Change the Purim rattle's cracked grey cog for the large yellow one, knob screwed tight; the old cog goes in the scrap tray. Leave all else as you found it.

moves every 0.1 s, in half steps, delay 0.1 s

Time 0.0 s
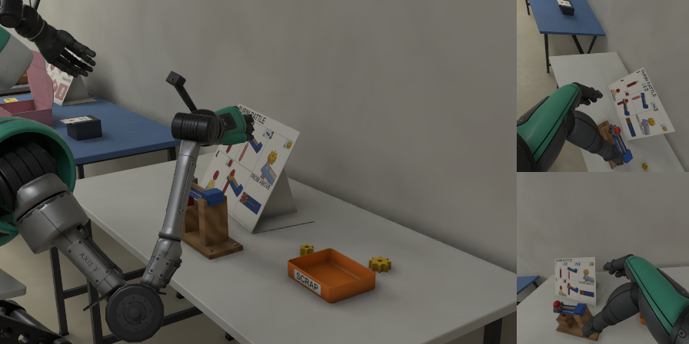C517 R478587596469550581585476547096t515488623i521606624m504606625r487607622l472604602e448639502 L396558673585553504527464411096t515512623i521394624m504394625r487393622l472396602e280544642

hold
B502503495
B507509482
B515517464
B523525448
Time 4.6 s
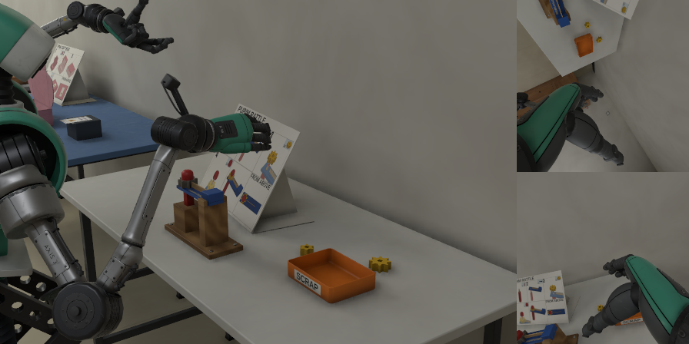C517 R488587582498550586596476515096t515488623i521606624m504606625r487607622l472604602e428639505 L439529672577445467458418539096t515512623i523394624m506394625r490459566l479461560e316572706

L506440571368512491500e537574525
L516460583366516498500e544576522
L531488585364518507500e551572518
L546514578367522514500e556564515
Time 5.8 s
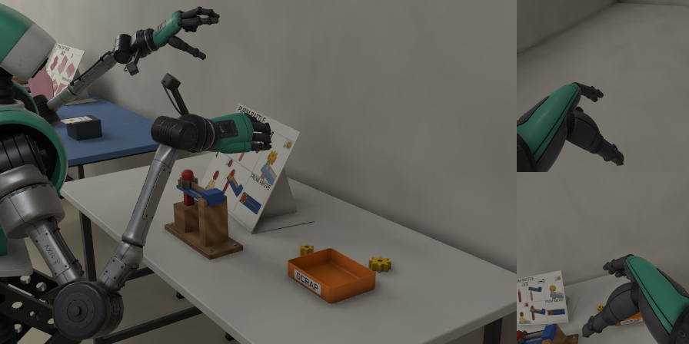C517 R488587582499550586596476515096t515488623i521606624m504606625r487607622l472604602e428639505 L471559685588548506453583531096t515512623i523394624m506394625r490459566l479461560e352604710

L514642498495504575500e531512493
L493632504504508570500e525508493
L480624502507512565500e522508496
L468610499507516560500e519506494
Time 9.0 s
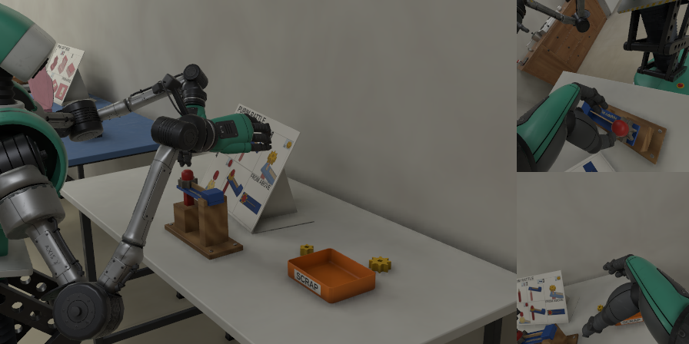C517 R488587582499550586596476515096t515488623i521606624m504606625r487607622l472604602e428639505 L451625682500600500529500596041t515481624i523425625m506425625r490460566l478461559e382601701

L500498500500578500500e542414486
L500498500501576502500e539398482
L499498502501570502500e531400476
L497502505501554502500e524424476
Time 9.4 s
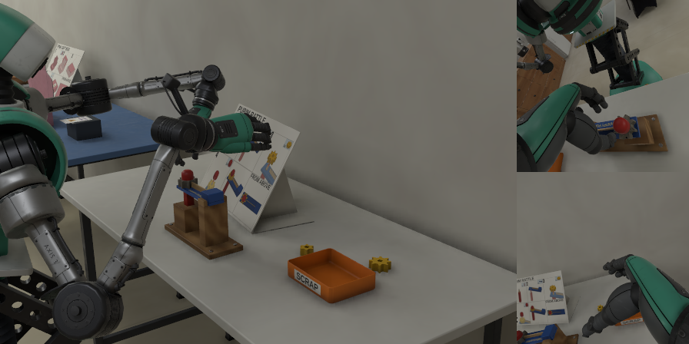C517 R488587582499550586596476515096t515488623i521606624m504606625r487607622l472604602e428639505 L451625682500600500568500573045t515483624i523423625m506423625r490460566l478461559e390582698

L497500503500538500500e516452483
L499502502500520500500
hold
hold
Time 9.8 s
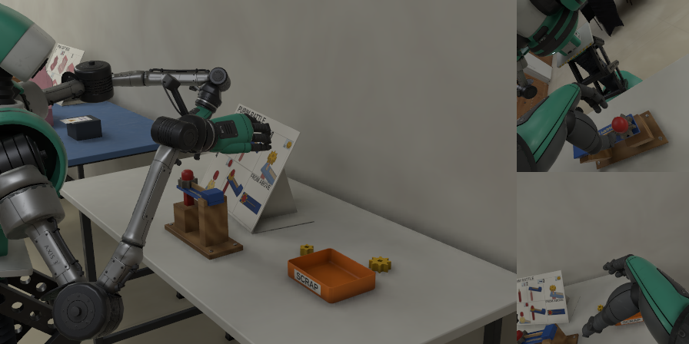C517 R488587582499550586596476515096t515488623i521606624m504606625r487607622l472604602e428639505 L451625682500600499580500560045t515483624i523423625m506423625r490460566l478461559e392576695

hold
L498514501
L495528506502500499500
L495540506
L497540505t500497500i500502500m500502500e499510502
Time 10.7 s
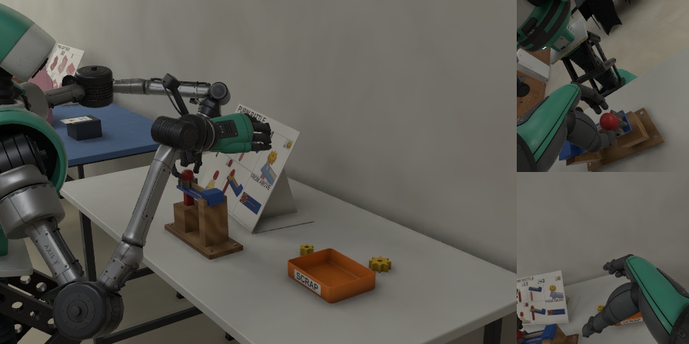C517 R488587582499550586596476515096t515488623i521606624m504606625r487607622l472604602e428639505 L450636683500600500580500561036t515478624i523428625m506427625r490460566l478461559e391580696

Lt500497500i500504500m501504500
Lt500497500i500504500m500504500
Lt500497500i500504500m500504500
Lt500497500i500504500m500504500
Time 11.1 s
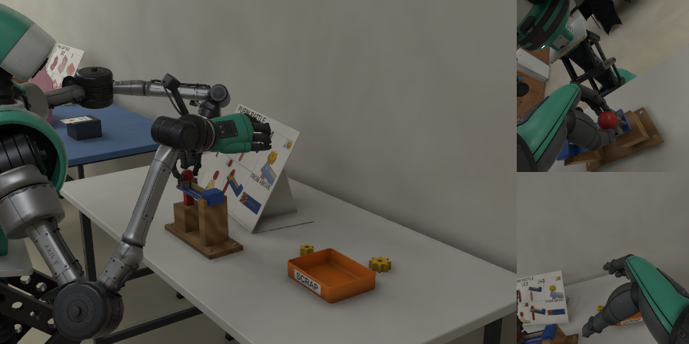C517 R488587582499550586596476515096t515488623i521606624m504606625r487607622l472604602e428639505 L450636683500600500580500561029t515476624i523432625m506432625r490460566l478461559e392580696

Lt500501500i500499500m500504500
L498500501500498500500i500499500m500504500
L498500501500486500500t500493498i500503499m500501499r500500499
L500500500500470500500t501485497i499507499m500503499r500500497l501499498
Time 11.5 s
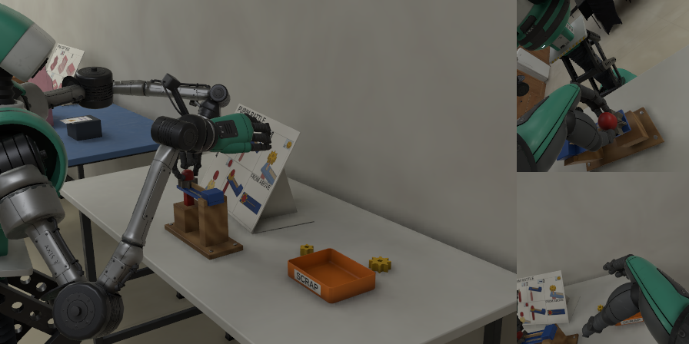C517 R488587582499550586596476515096t515488623i521606624m504606625r487607622l472604602e428639505 L450636683500600500578500563028t515477624i524432625m506435625r490460566l478461559e391581696

L500500500500444500500t501487498i499506499m500502499
L500500500499422498500t501491499i499504499r500500497l501499497e452500535
L498500501499404498500t503490498i499505499m499505498r500500497
L498500499499394498500t503488497i499506498m499506498l500500498e414496548
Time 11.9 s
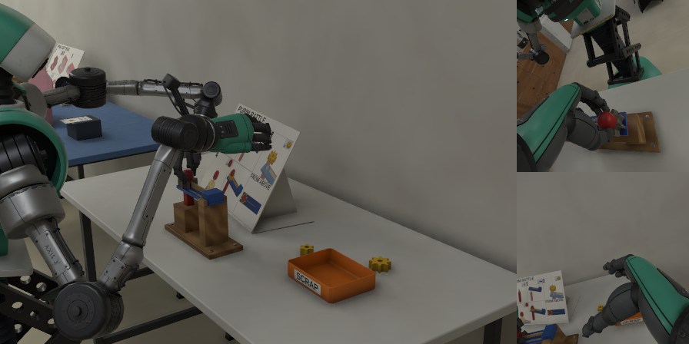C517 R488587582498550586596476515096t515488623i521606624m504606625r487607622l472604602e428639505 L451636683500600501539499592025t514474624i523434625m506434625r490460562l479460556e382581702

L498500499499390498500t504486496i499507498r500500497l500500498
L498500499499388496500t504484496i499508498m500507498l500500498
L498500499499388496500t504482495i499508498m500507497r500500497l500499498e395492533
L498500501499390496500r500499497l500499498
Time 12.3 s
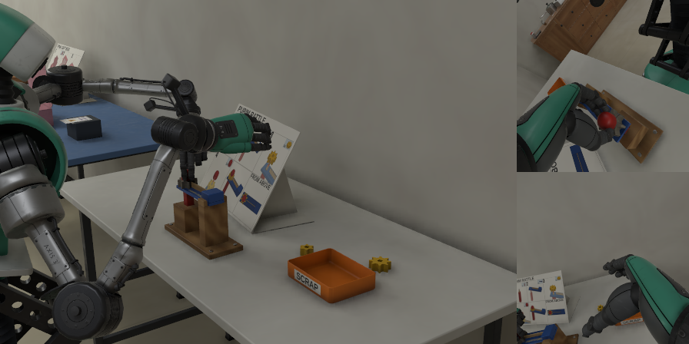C517 R488587582498550586596476515096t515488623i521606624m504606625r487607622l472604602e428639505 L450636683499600501455499589024t514474624i523434625m506435625r490460559l479459553e363580710

L498500499499394496500l500499498
L498500499499396496500l500499498
L499498496499402498500r500499499e445480504
L499498496499408498500
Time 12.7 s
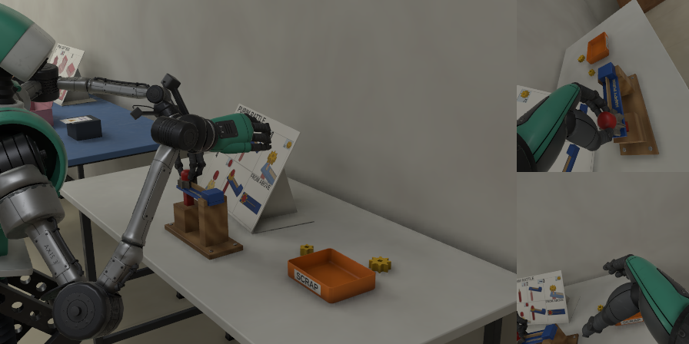C517 R488587582498550586596476515096t515488623i521606624m504606625r487607622l472604602e428639505 L450636683499600500411499547024t514474624i524434625m506434625r490459557l478458551e349578713

L499498496501410498500
L499498496501410498500i499509498r499499499
L499498496501408498500
L501498496502402499500
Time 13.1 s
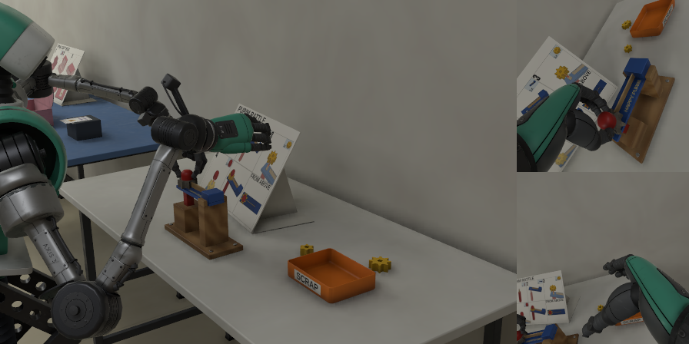C517 R488587582498550586596476515096t515488623i521606624m504606625r487607622l472604602e427638505 L450636683500600500403500478024t514473624i524434625m506434625r490458556l478458551e348576712

L501498498502394499500
L501498498502390499500e585476485
L501496498502388499500
L502496499502388499500t505484496m500508497e606480464
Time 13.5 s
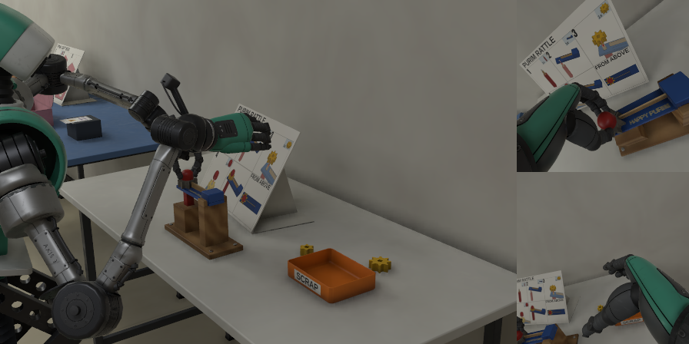C517 R488587582499550586596476515096t515488623i521606624m504606625r487607622l472604602e428639505 L450636683500600499437499423024t514473624i524434625m506434625r490458556l478458551e363572710

L502496499502388499500
L502496499502396499500e590492459
L501498498502406501500t503487497i499508498m500506498
L501498498502426501500t501495499i499503499m500502499e557496466
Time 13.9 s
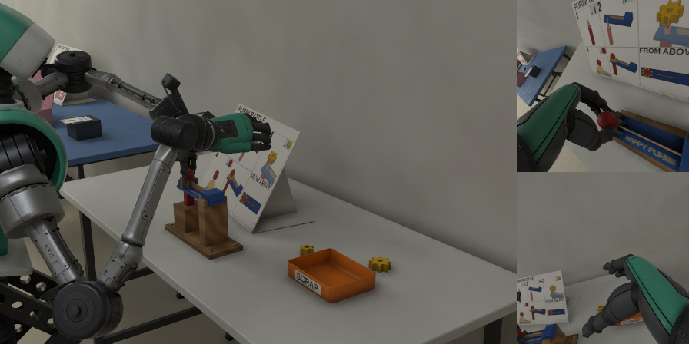C517 R488587582499550586596476515096t515488623i521606624m504606625r487607622l472604602e428639505 L450636683501600500503500400024t515474624i524434625m506434625r490458556l478458551e380571702

L499498498501450502500t499500500i500499500m500499500e540486472
L500498500501486502500t500501500i500499500m500499500
L500498500501518502500t500502500i500498500m500498500
L500498500500550500500t500503500i500498500m500498500e468490518
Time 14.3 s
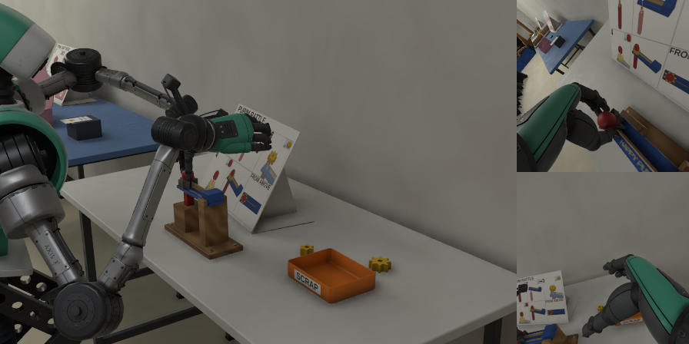C517 R488587582499550586596476515096t515488623i521606624m504606625r487607622l472604602e428639505 L450636683500600500518500402028t515475624i524432626m506432625r490458556l478458551e384569699

L498498501500576500500t500505500i500494500m500495500r500500501l500500501
L498498499500594500500t500506500i500494500m500493500r500500503l501502503
L498498499501604502500r500501503l500501503
L499500498501610502500m500497500r500502507l501502505
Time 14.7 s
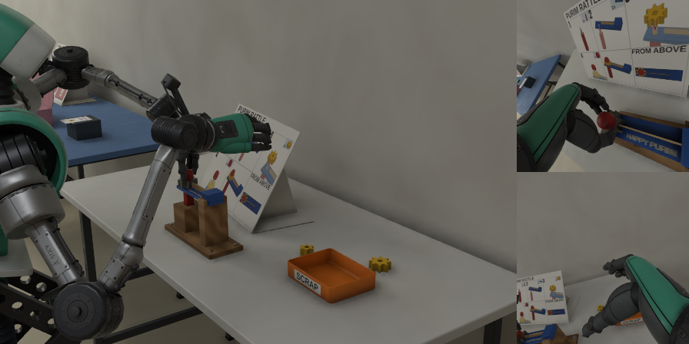C517 R488587582499550586596476515096t515488623i521606624m504606625r487607622l472604602e428639505 L450636683500600500460500408040t515481624i524425626m506425625r490458559l478459553e371569706

L498500501500612500500
L498500501500612500500r500500504l500500503e400526530
L498500501500610500500r500500502l500500502
L500500500498604501500r500500502l500500502
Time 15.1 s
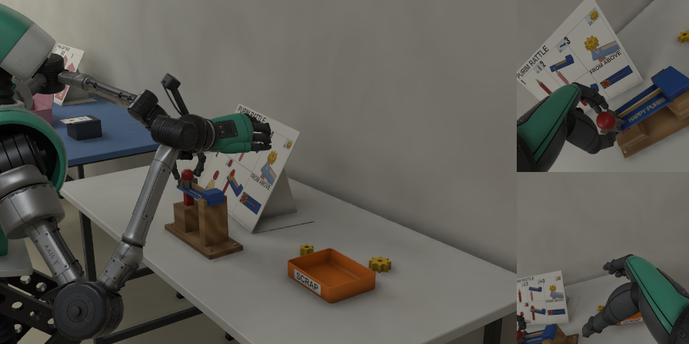C517 R488586582499550586596476515096t515488623i521606624m504606625r487607622l472604602e428639505 L450636683499600501407499463042t515482624i524425626m506425625r490459564l478460557e353574712

L501500502498598499500
L501498502498592499500
L501500502498590501500e501506502
L501500502498590501500l501501501
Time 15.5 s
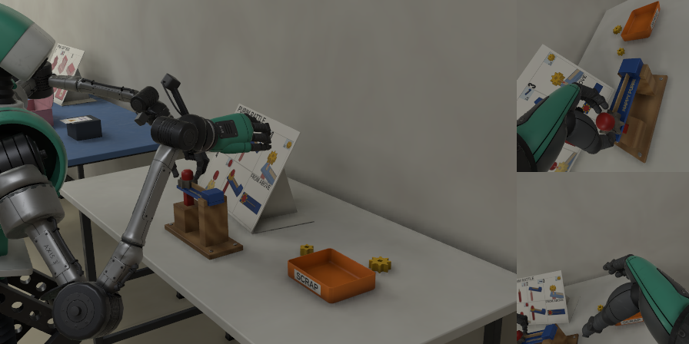C517 R488587582499550586596476515096t515488623i521606624m504606625r487607622l472604602e428639505 L450636683499600501406499535042t515482624i524425626m506425625r490460566l478460559e347577712

L501500502498594501500
L501500502498600501500
L500500500499606502500
L501500498499610502500
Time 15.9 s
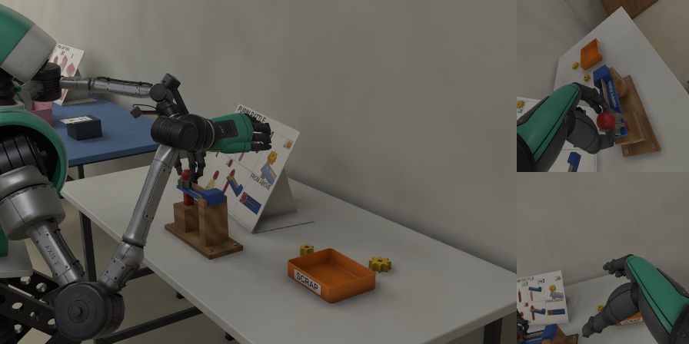C517 R488587582499550586596476515096t515488623i521606624m504606625r487607622l472604602e428639505 L450636683500600501442499582042t515482624i524425626m506425625r490460566l479461560e357579712

L501498498499612502500e599508475
L501500498499612502500t500498500i500503500m500502500
L500498500499612504500t500495500i500506500m500504500
L499500498501610504500m500504500e600502452
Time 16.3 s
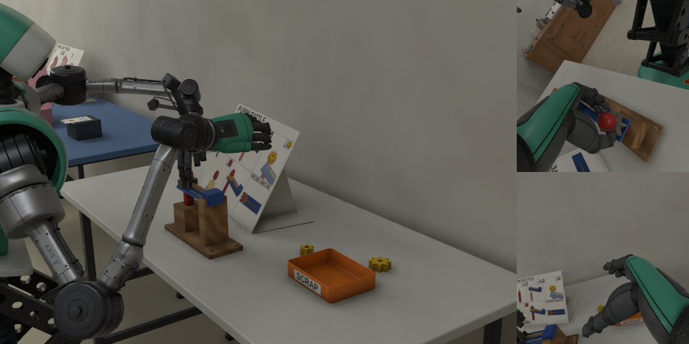C517 R488587582499550586596476515096t515488623i521606624m504606625r487607622l472604602e428639505 L450636683501600500516500599038t515480624i524427626m506426625r490460566l479461560e376581706

L499498498501604504500t500496500i500506500m500504500
L500498500501594504500t500497500i500506499m500504500
L500498500501574504500t500497500i500506500m500504500e549494462
L500498500502550501500t500496500i500506500m500504500
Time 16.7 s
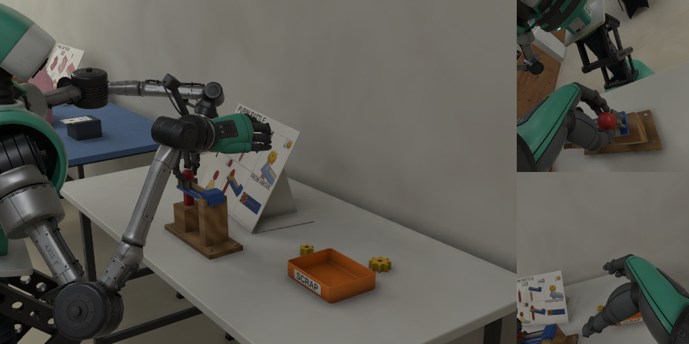C517 R488587582499550586596476515096t515488623i521606624m504606625r487607622l472604602e428639505 L450636683501600499575500567028t515476624i524434626m506432625r490460566l479461560e390581698

L500498500502526501500t500501500i499500500m500504500
Lm500504500
Lm500505500
Lt501492499i500506499m500501499l500500499
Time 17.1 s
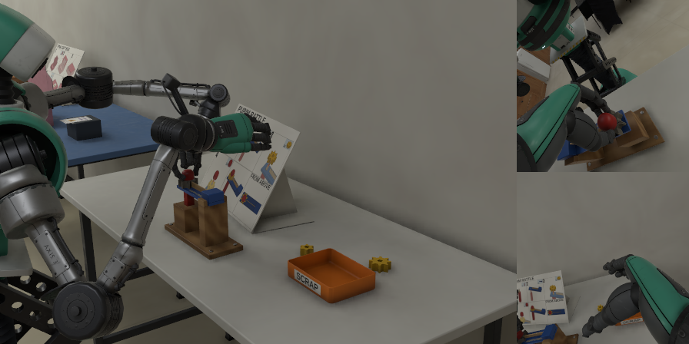C517 R488587582499550586596476515096t515488623i521606624m504606625r487607622l472604602e428639505 L450636683500600500579500561028t515478624i523434625m506435625r490460566l479461560e392580696

Lt501485497i499509498m500503498r500500497l500500497
L500498500500494500500t501489498i500506499m500501499l501500497
L498498501500482500500t501489498i499506499m500503499r500500497
L498498501500462500500t501487497i499508498m500504498r500500497l501499497
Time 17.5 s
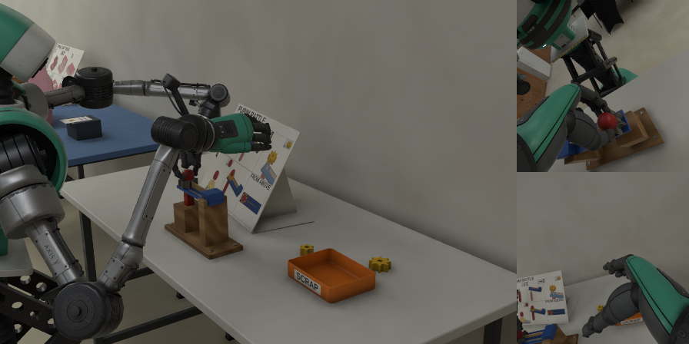C517 R488587582499550586596476515096t515488623i521606624m504606625r487607622l472604602e428639505 L450636683500600500576500565025t515475624i524436626m506434625r490460563l479461557e391581697

L498498501499436498500t502486497m500505498e463500530
L499500498501414498500r500500497
L500500500501398498500t503485496i498509497m499506498r500499497l500500498
L500500500499392498500t503483496i498510497l500500498e412498547
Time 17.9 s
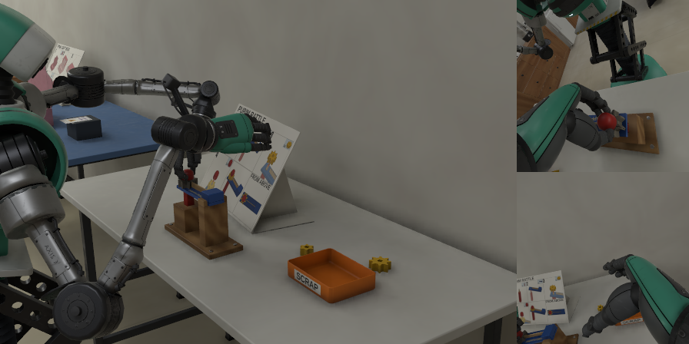C517 R488587582498550586596476515096t515488623i521606624m504606625r487607622l472604602e428639505 L450636683500600501532499595025t514475624i524436626m506435625r490460560l479460554e381581704

L498498501499390496500t503481495m499507498r500499497l500500498
L498498499499388496500i498511497l500499498
L500498500499388496500r500499498e396490529
L500498500499390496500t504481495m500507497
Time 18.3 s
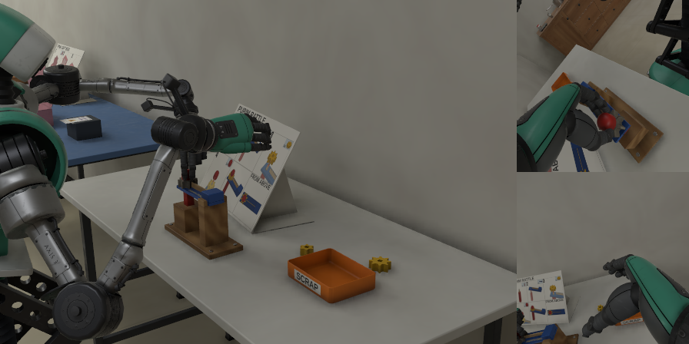C517 R488587582498550586596476515096t515488623i521606624m504606625r487607622l472604602e428639505 L450636683499600501457499590024t514475624i524436626m506435625r490459557l479460552e361580711

L498498499499394496500
L498498499499400496500r499499499l500499499
L498498499499406498500
L499498498501410498500e473480502
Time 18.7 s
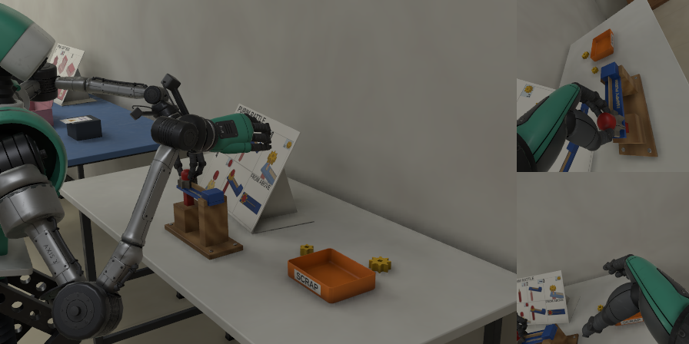C517 R488587582498550586596476515096t515488623i521606624m504606625r487607622l472604602e428639505 L450636683500600500409500541024t514475624i524436626m506435625r490458556l478459551e348578713

L499498498501410498500
L499496498502408499500
L499496498502404499500
L499496498502398499500
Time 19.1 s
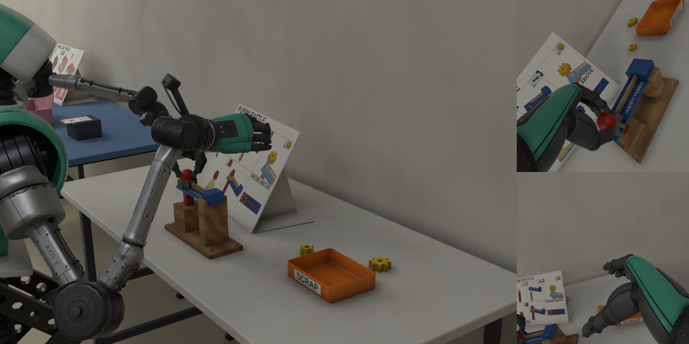C517 R488587582499550586596476515096t515488623i521606624m504606625r487607622l472604602e428639505 L450636683500600499402499479024t514474624i524436626m506435625r489458556l478458551e349575712

L499496498502392499500
L499496498502390499500
L499496498502388499500e604476469
L499496498502388499500t505483495i498512496r500499500
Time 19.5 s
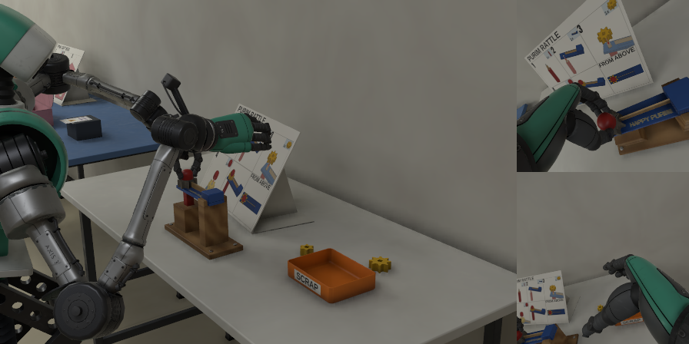C517 R488587582499550586596476515096t515488623i521606624m504606625r487607622l472604602e428639505 L450636683501600499443499418024t514474624i524435626m506434625r489458556l478458551e365572709

L499496498502392501500
L499496498502398501500e586500460
L499496498502412501500t502489498i499508498m500504499
L501496498502436501500t500498500i500501500m500501500e552488466
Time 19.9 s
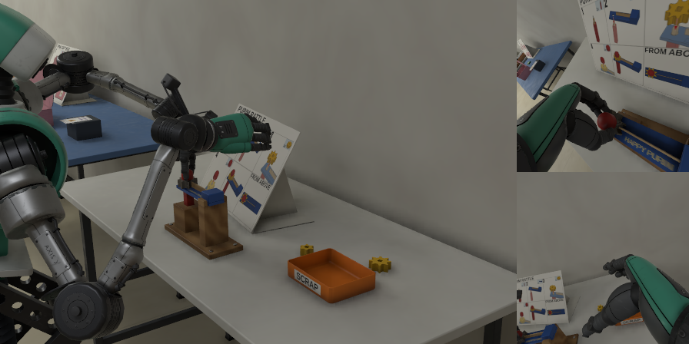C517 R488587582499550586596476515096t515488623i521606624m504606625r487607622l472604602e428639505 L450636683501600500509500400024t516475624i524435626m506435625r490457556l478458550e381571702

L500496500501466502500t499501500i500499500m500499500r500501500
L500496500501498502500t500501500i500499500m500499500e504482493
L500498500501530502500t500502500i500498500m500498500e485490506
L499498498501562502500t500502500i500498500m500498500
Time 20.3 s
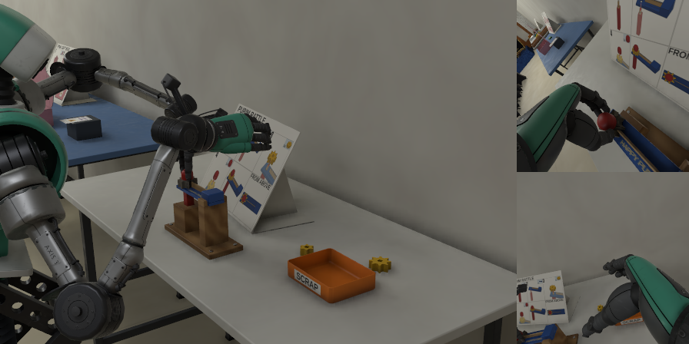C517 R488587582499550586596476515096t515488623i521606624m504606625r487607622l472604602e428639505 L451636683500600500515500401029t515476624i524433626m506432625r490458556l478458550e383568700

L498500499501584502500t500507500i500490500m500492500r500501502l500501502
L498500499500600500500t500505500m500492500r500501504l501502505
L498498501500606500500i500494499m500495500l500501504
L498498501500610500500r500501506l501501506
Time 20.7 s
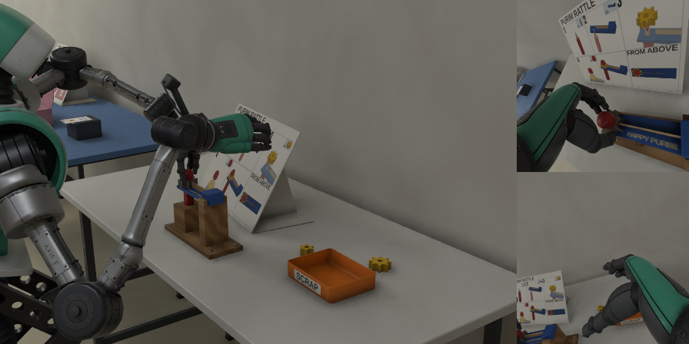C517 R488587582498550586596476515096t515488623i521606624m504606625r487607622l472604602e428639505 L450636683500600500453500412042t515482624i524424626m506424625r490459559l478460554e369570707

L498498501500612500500e399524532
L498500501498612501500r500501505l501501504
L500500500498608501500r500500502
L500500500498600501500r500500502
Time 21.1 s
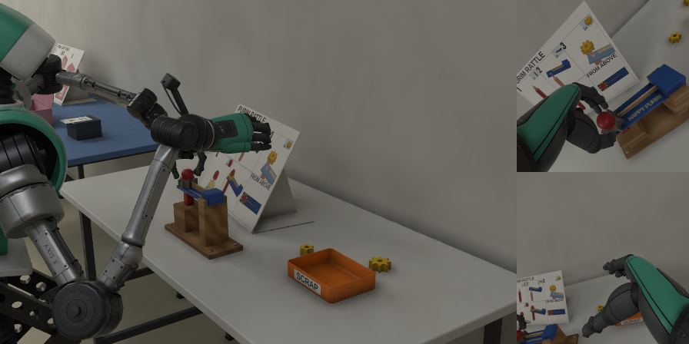C517 R488587582499550586596476515096t515488623i521606624m504606625r487607622l472604602e428639505 L450636683499600501402499478042t515482624i524424625m506425625r490460565l479461559e351575712

L501500502499594498500e466512504
L501500502499592498500
L501500504498590501500
L501500502498590501500
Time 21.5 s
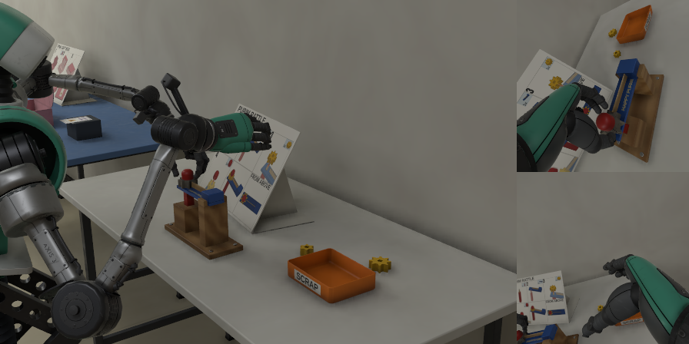C517 R488587582499550586596476515096t515488623i521606624m504606625r487607622l472604602e427638505 L450636683500600501406499533042t515482624i524424625m506425625r490460566l479461559e348577712

L501500502499596502500
L500500500499604502500
L502500499499608502500
L502500499499610502500
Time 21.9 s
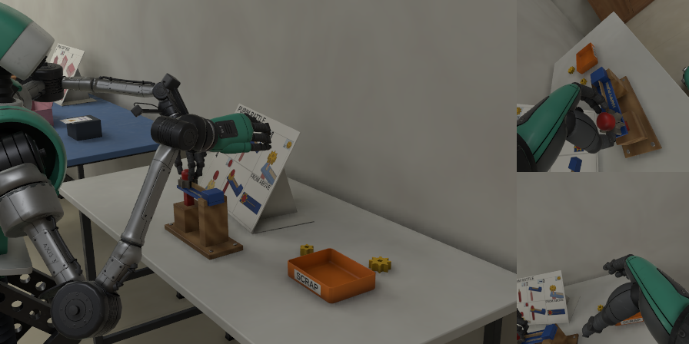C517 R488587582499550586596476515096t515488623i521606624m504606625r487607622l472604602e427638505 L450636683500600501449499586042t515482624i524424625m506425625r490460566l479461559e358580711

L499500498499612502500e598506473
L499498498499612502500t500495500i500504500m500505500
L500498500499612504500i500505500e603498455
L502496499501608504500t500495500m500505500
